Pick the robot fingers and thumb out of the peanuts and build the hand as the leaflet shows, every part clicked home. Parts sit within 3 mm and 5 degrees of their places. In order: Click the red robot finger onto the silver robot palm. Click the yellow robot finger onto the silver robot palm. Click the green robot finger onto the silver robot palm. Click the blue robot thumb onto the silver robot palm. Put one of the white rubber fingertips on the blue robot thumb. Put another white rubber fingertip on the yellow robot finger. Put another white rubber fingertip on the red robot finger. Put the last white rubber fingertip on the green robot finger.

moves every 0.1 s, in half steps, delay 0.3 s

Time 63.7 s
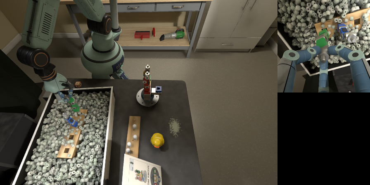C554 R401642347500600500425500433018t500484646i515509646m484509646e428530413

R543480522500464500500
R543482522500464500500
R543482522500464500500
R546484521500462500500
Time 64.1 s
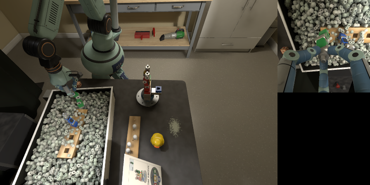C554 R409636351500600499447500415018t500484646i515509646m484509646e433526420

R546486521501462498500
R546486521501462498500
R543486522500464500500
R545486523500464500500
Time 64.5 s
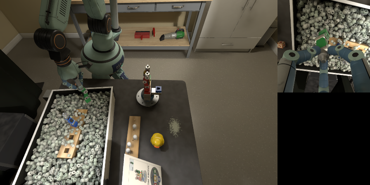C554 R419632356500600499473499404018t500484646i515509646m484509646e438523427

R545486523500464500500
R545486523500464500500
R545488523500464500500
R545488523500462500500
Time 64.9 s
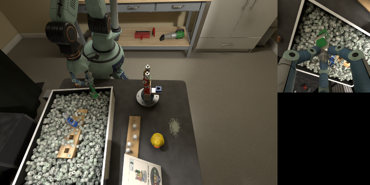C554 R429629361500600499501499400018t500484646i515509646m484509646e441521434

R545488523501462498500
R545488523501464498500
R545488523500464500500
R545488523500464500500i489491494m514492492
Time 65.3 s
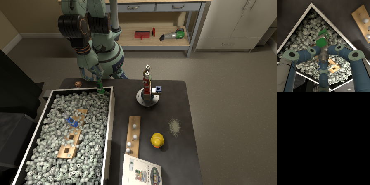C554 R438627366500600498529499404018t500484646i515509646m484509646e443519440

R545490523500464500500
R546490521500464500500
R546488521500462500500
R546488524498462499500
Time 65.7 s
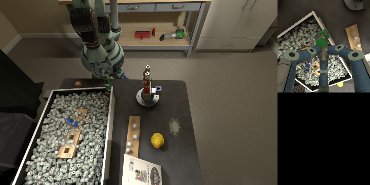C554 R448624371500600498554499416018t500484646i515509646m484509646e445518446

R546490524500464500500
R545490523500464500500
R546490521501462498500
R545490523501464498500
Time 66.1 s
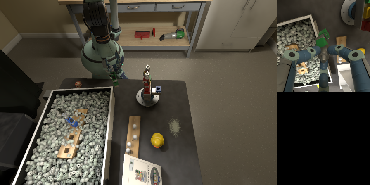C554 R458622376500600498576498435018t500484646i515509646m484509646e444518452

R545490523500464500500
R545492523500464500500
R547492522500462500500
R547492522500462500500
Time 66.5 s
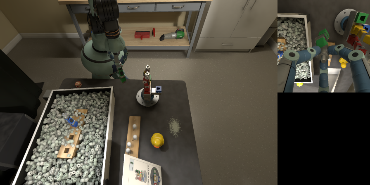C554 R468620381501600498591498458018t500484646i515509646m484509646e444517455

R546492521498464499500
R546492521498464499500
R546492521500464500500
R546494521500464500500
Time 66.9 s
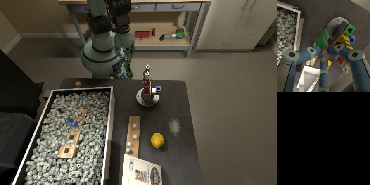C554 R479619386501600498599499486018t500484646i515509646m484509646e443517457

R546496521500464500500
R547498522500462500500
R549500520500462500500
R548508518500464500500
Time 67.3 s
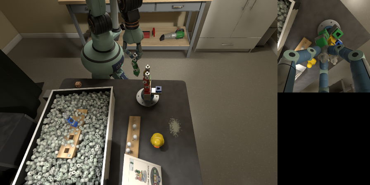C554 R489617390501600497599499513018t500484646i515509646m484509646e443517457

R545516514500470500500
R534524506498482499500
R520528498
R508518495
